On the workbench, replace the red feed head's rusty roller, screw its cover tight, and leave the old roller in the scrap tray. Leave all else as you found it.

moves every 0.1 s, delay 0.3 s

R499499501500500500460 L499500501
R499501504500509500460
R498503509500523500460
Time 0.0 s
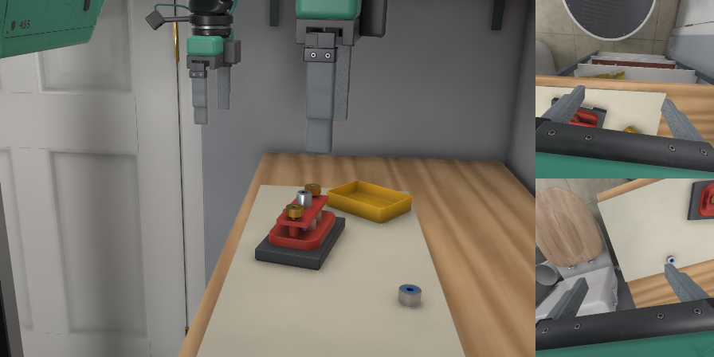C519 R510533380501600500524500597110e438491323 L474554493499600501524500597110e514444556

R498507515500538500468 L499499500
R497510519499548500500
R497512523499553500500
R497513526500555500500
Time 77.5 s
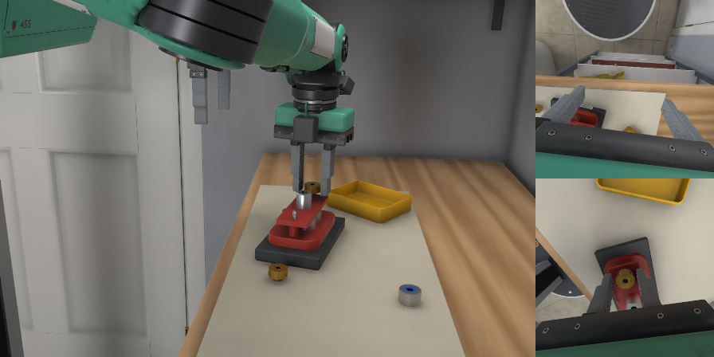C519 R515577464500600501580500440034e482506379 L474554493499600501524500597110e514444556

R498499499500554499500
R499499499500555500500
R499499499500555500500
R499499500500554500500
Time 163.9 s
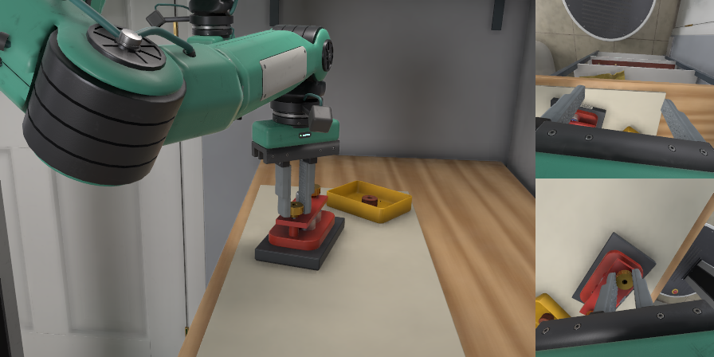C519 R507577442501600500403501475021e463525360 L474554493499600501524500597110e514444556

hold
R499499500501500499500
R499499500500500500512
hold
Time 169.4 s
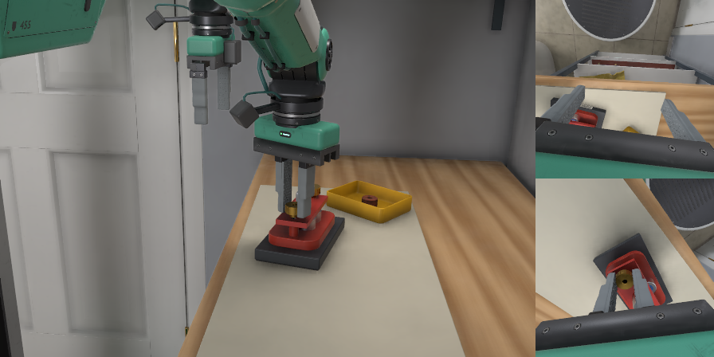C519 R507577442501600501432500573022e479486361 L474554493499600501524500597110e514444556

R499500499500556500500
R498499499500556500500
R498499499500556500500
R498499499500556500500
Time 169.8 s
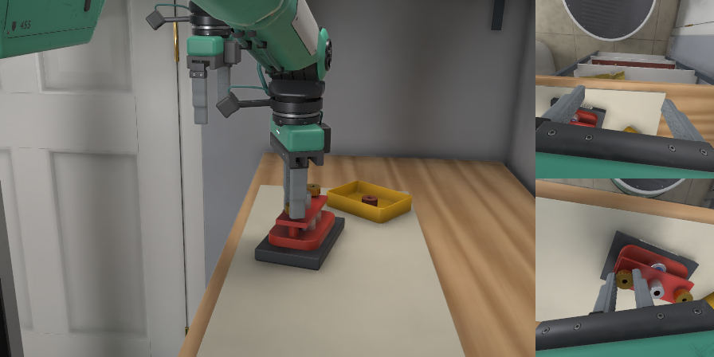C519 R507577442501600501501499600022e477490360 L474554493499600501524500597110e514444556

R498499499501556500500e496511498
R498499499501556500500
R498499499501556500500
R498500499501556500500
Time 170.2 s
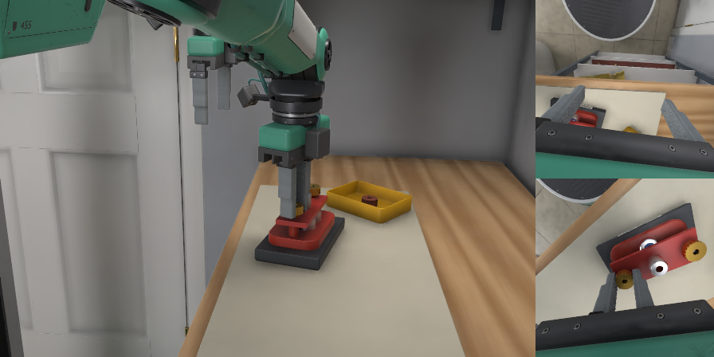C519 R507577442501600500572499569022e476495359 L474554493499600501524500597110e514444556

R498500499501556500500
R498500499501556500500
R498500499501556500500
R498500500501556500500e495513499
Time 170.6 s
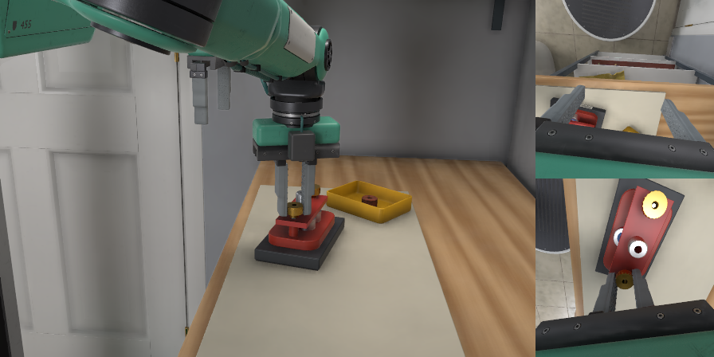C519 R507577442501600500600499496022e474501358 L474554493499600501524500597110e514444556

R499500500501556500500
R499500500501556499500
R499500500501556499500
R499500500501557500500
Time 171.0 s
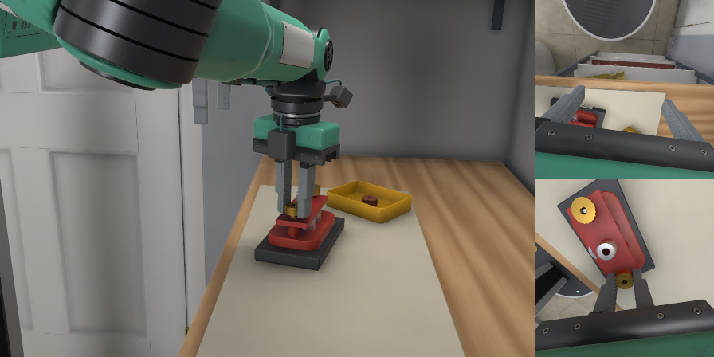C519 R507577442500600500566500425022e471506358 L474554493499600501524500597110e514444556

R499499500501556499500
R499499500500556499500
R499499500500556500500
R499499500501557500500
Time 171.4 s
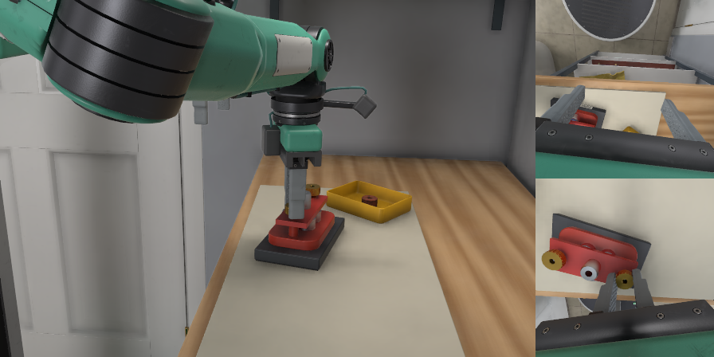C519 R507577442500600500492500400022e468513358 L474554493499600501524500597110e514444556

R499499500500556499500e492516503
R499499500500556500500
R499499500500555500500
R499499500500553499500
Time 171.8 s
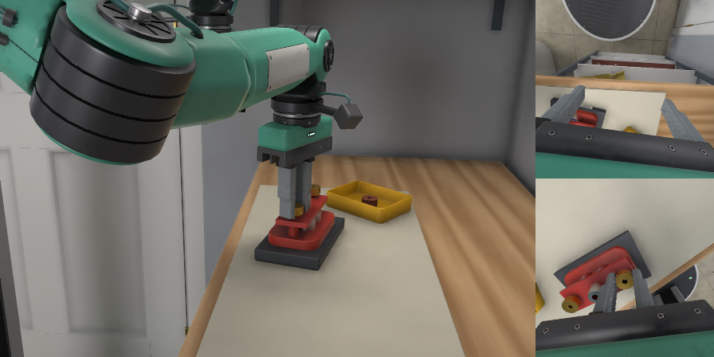C519 R507577442500600500422501437022e465521359 L474554493499600501524500597110e514444556

R499499500500546499500
R499499500500529500500
hold
hold
